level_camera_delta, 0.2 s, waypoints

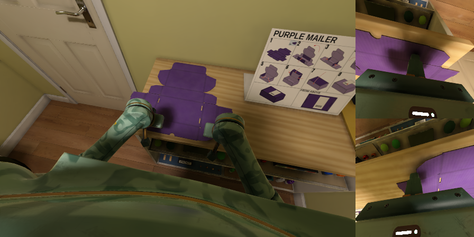R 157 545 222, 10 94 32, -97 2 23, 0. L -103 553 281, 6 94 34, -98 -1 21, 0. Base. Camera 570, 0 88 48, 100 0 0

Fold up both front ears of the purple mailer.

R484479503500499502500 L503505500499500499500 B500500500
